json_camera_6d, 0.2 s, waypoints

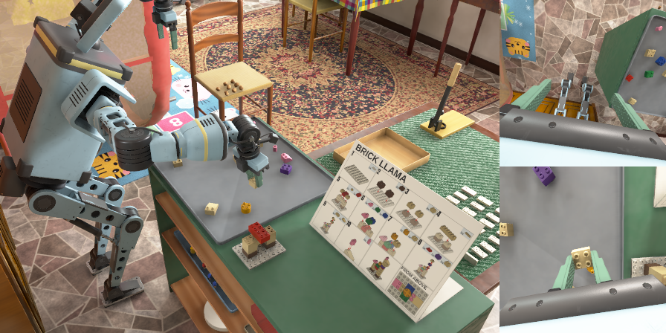R 17 42 1456, 14 69 71, 65 47 -59, 30. L -314 -483 1771, 0 79 62, 54 52 -66, 110. Base. Camera 1036, 0 -78 -62
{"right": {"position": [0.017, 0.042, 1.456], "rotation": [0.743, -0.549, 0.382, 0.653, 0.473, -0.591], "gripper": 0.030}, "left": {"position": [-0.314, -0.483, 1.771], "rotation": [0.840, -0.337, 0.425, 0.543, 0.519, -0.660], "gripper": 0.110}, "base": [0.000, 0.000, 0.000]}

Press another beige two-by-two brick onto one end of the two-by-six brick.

{"right": {"position": [0.028, 0.065, 1.412], "rotation": [0.765, -0.530, 0.366, 0.627, 0.482, -0.612], "gripper": 0.000}, "left": {"position": [-0.314, -0.483, 1.771], "rotation": [0.840, -0.337, 0.425, 0.543, 0.520, -0.660], "gripper": 0.110}, "base": [0.000, 0.000, 0.000]}
